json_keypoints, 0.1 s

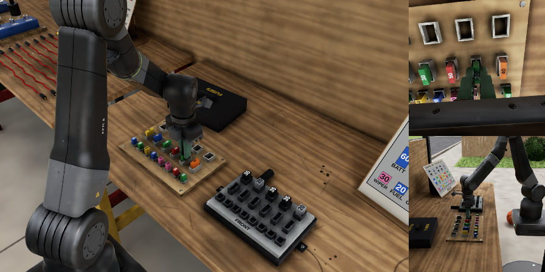R 480 114 55, 0 0 -100, -1 -100 0, 8. Base. Camera -56 -493 795, 55 54 -64, 70 -72 -1
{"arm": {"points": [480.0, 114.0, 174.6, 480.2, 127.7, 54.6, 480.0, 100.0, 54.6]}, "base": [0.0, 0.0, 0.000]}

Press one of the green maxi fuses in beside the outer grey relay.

{"arm": {"points": [479.8, 99.8, 204.9, 479.9, 109.6, 84.9, 479.8, 89.6, 85.0]}, "base": [-0.1, 0.2, 0.000]}
